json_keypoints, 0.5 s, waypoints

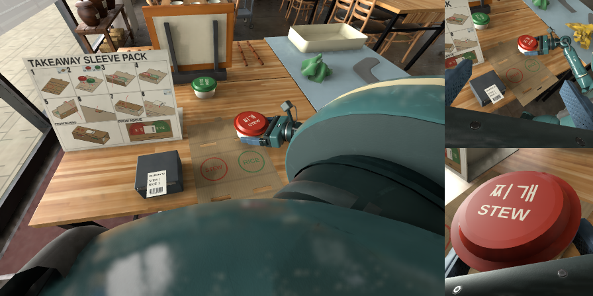R 366 -399 54, 85 33 -41, 36 -93 -1, 99. L 280 71 448, 29 -82 -49, -94 -33 0, 110. Base. Head -39 52. Camera 88 -47 508, 48 -38 -79, -62 -78 0
{"right": {"points": [263.8, -438.7, 103.3, 344.2, -343.4, 54.3, 387.2, -454.4, 53.7]}, "left": {"points": [245.3, 169.5, 506.9, 218.6, 49.4, 447.9, 341.3, 92.6, 447.8]}, "base": [0.0, 0.0, 0.000], "head": [-0.673, 0.908]}

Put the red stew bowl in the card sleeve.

{"right": {"points": [256.6, -315.7, 108.2, 311.0, -205.4, 59.5, 377.7, -294.3, 59.4]}, "left": {"points": [245.0, 169.9, 506.7, 218.4, 49.8, 447.7, 341.0, 93.0, 447.7]}, "base": [-0.1, 0.1, 0.000]}
